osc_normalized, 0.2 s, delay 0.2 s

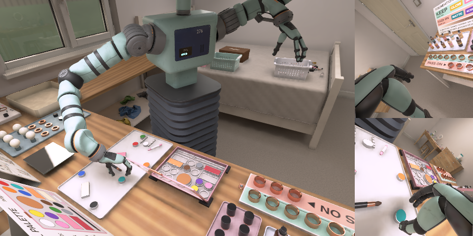R 258 -467 50, 1 0 -100, 45 90 0, 39, tips 12 13 105, 20 66 105, 6 65 105. L 418 176 411, 0 0 -100, -100 0 0, 81, tips 13 10 103, 18 -89 104, 3 -90 105. Base. Camera 863 -554 642, -73 43 -53, 53 85 -4

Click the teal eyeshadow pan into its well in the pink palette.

[0.006, -0.004, -0.116, 0.000, 0.000, 0.000, 0.02, 0.000, 0.000, 0.000, 0.000, 0.000, 0.000, 0.000, 0.000, 0.000, 0.000, 0.000, 0.000, 0.000, 0.000, 0.000, -1.00, 0.000, 0.000, 0.000, 0.000, 0.000, 0.000, 0.000, 0.000, 0.000, 0.000, 0.000, 0.000]
